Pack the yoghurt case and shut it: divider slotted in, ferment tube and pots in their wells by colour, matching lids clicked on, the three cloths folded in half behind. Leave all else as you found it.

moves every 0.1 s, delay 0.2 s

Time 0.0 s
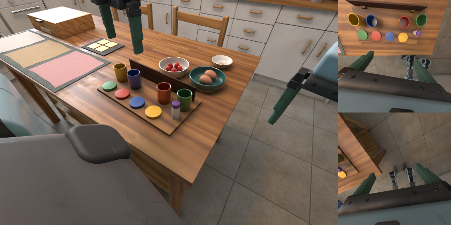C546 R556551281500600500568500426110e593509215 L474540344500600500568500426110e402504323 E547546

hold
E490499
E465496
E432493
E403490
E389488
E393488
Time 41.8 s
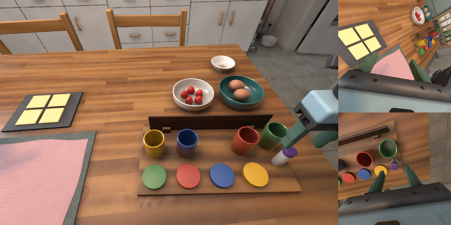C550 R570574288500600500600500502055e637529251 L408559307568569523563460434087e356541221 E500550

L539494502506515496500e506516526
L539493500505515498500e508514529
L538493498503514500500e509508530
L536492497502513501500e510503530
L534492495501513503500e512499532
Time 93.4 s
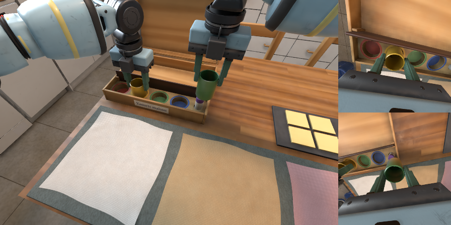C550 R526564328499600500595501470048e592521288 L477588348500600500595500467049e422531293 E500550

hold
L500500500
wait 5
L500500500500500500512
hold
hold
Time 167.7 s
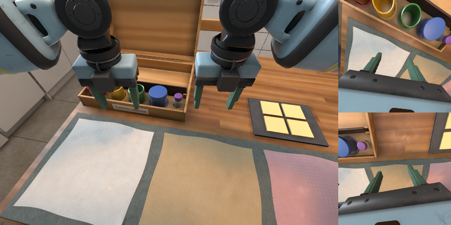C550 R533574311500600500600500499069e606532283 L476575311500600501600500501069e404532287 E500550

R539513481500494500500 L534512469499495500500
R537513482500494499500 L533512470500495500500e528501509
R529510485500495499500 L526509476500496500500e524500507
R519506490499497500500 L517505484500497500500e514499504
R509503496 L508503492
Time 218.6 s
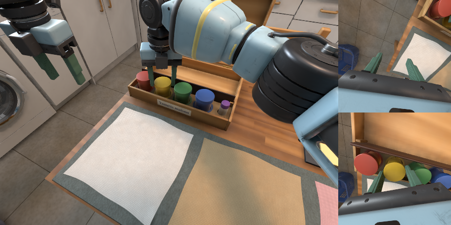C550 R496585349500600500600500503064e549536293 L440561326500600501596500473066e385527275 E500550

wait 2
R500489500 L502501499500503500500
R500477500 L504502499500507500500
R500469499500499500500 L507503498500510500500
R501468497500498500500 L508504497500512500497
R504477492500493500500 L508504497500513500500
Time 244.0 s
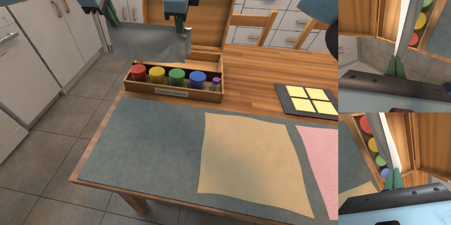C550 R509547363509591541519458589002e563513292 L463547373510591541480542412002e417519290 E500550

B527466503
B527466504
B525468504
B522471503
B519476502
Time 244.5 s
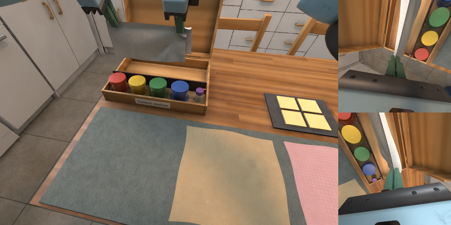C550 R509547363509591541519458589002e561513290 L463548373509591541480542411002e415519289 E500550

R500499499 B515481502
L498500500 B510487502
B505494501
R500499499501501499500
hold
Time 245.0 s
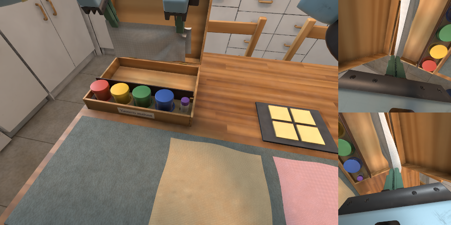C550 R509547363508591541519458589002e561513290 L463548373509591541480542411002e415519289 E500550

hold
R501500500500500500500
hold
hold
R500500500 L500500500
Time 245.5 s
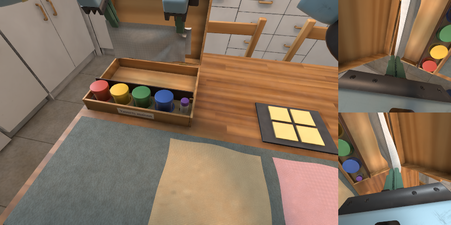C550 R509547363509590542519457588002e561513290 L463548373510591541480542412002e415519289 E500550

hold
hold
hold
hold
hold
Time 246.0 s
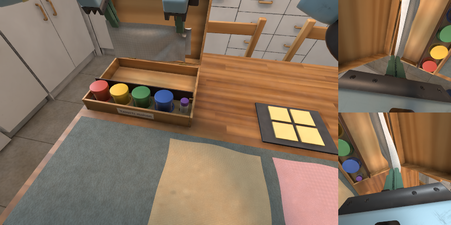C550 R509547363509590542519457588002e561513290 L463548373509591541480542411002e416519289 E500550

hold
hold
hold
hold
R501504504 L500504504
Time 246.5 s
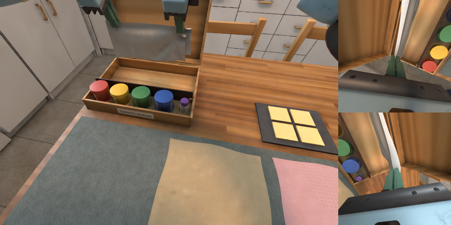C550 R509547363509590542519457588002e561513290 L463548373509591541480542411002e416519289 E500550

R502508508 L502508508
R503513512 L503512512
R503515513 L504514514
R503516514 L504515515
R503515515 L504515515
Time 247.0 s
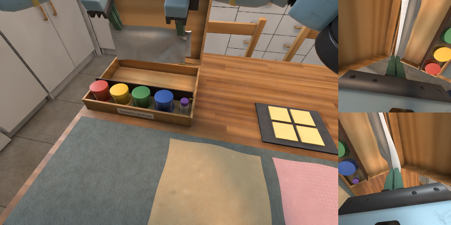C550 R510551367509591541519458589002e560515291 L464551377509591541480542411002e419521290 E500550

R503515514 L504516514501501501500
R503517513 L503516513
R502518511 L503517511
R501519508 L502519509
R501520506 L501519508
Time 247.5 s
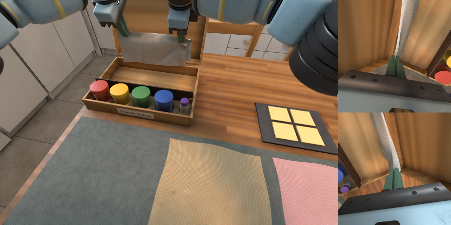C550 R512561375509591541519458589002e554522292 L467561385509591541479542412002e429526293 E500550

R501520506 L502519506
R501515504 L501515505
R500510502 L500510503
R501505501
hold
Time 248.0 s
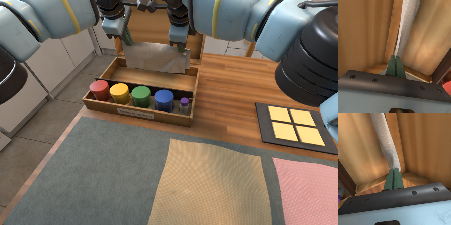C550 R512570377509590542519457588002e553527293 L467570388509591541479542412002e433530294 E500550

hold
L500500500
hold
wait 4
R499503500 L500503500
R499507499500500501500 L500507498
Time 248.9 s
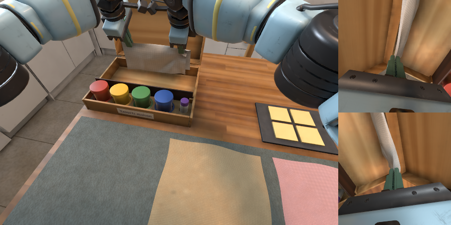C550 R512571378509590542519457588002e553528293 L467571388509591541479542412002e433531294 E500550

R499511497 L499511497500499500500
R499513495499500500500 L498513495
R498513493497500500500e502502500 L498513493498500500500
R498512493496500501500 L498513492497500500500
R498511492497500501500 L499512491496500501500
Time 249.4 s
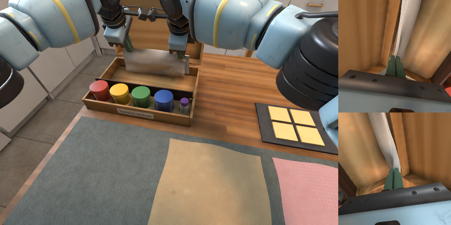C550 R512576376509591540519459589002e556530294 L467576386509591540480541411002e428534294 E500550

R498512490496500501500 L499512490496500501500e494501499
R499512490496500501500 L498512490496500501500
R498512490496500501500 L497512490496500501500
R498511490496500501500 L498512490495500500500
R498511490496500501500 L498511490496500500500
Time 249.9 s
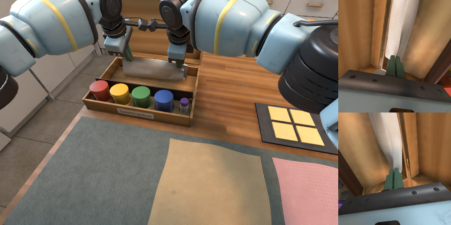C550 R511583371507594533520466592002e558533294 L466583380507594534479535409002e425536294 E500550

R498511490496500501500 L498511490496500501500
R497511489496500501500 L497511489496500501500
R497510489496500501500 L498510489496500501500
R497510489496500500500 L498510489496500501500
R498510488495500500500 L498510488495500501500
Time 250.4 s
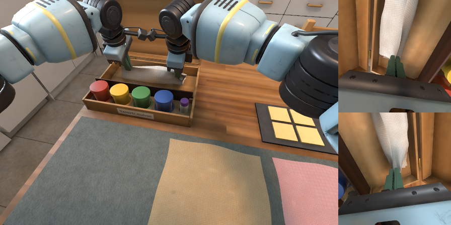C550 R509589365505596526521473594002e560536294 L465589375506596527479527406002e422538293 E500550

R498510488495500501500 L497510488495500501500
R498509488496500501500 L497510488496500501500
R497509488496500501500 L498510488496500501500
R497510489495500501500 L498510488495500501500
R498510489495500501500 L498509489495500501500
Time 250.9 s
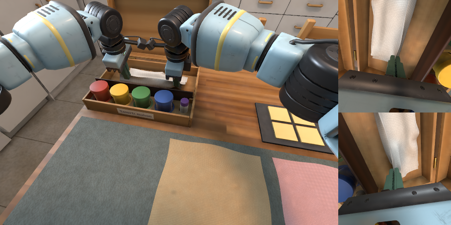C550 R508593359504598519521480596002e561538295 L463594369504598520479520404002e419540293 E500550

R498507491497500501500e502500501 L498507491
R498505494498500501500 L498505494498500500500
R498503497
hold
hold
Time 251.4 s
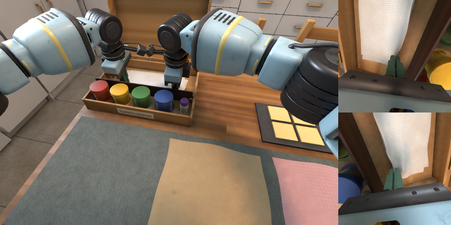C550 R507597354503599513521486597002e562539295 L462597364503599514478514403002e417542292 E500550

hold
L501502501
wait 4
L500500500
hold
hold
hold
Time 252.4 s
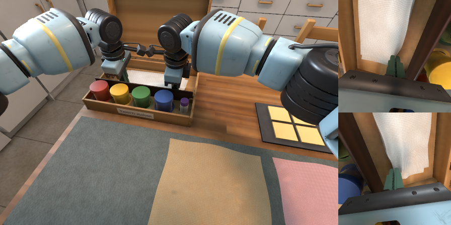C550 R507597354502599513521487597002e563539295 L462597364503599514478514403002e417542292 E500550

R500500500500500500522 L500501501500500500522
hold
hold
hold
hold
hold
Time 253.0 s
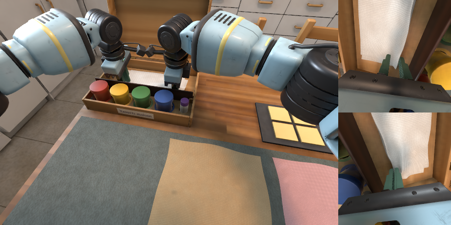C550 R507597354502599513521486597014e563539295 L462597364503599514478514403024e417542292 E500550

hold
hold
R500494499 L500494498
R500488497 L500489497
R500482497502500499500 L500482498501501500500
R500478498503500499504 L500479499502501500504
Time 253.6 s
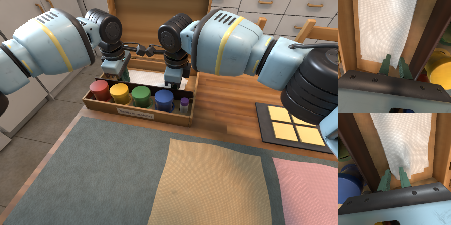C550 R507595354502599513521487597024e563538295 L462595363503599514478514403024e416541292 E500550

R500476500503500499500 L499477500503500499500
R500476502503500499500 L500476501504500499505
R500476502503500499500 L501477501504500499500
R501477502504500499504 L500477502504500499500
R501476502504500499500e502485498 L500476502504500499500
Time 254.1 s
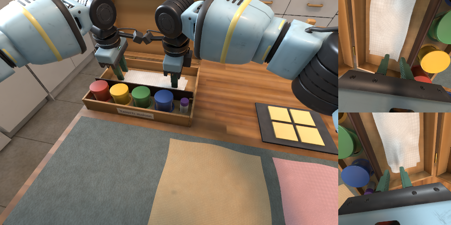C550 R507583354504598519521481596028e564532294 L462583364504598519478520405030e413536291 E500550

R500477501504499499500e501483498 L501477502503500500503
R500482501e501489498 L501482501502500500500
R500489501502500500500 L501488501502500499500e498493499
R500495501 L500495500e498493499
Le500495500
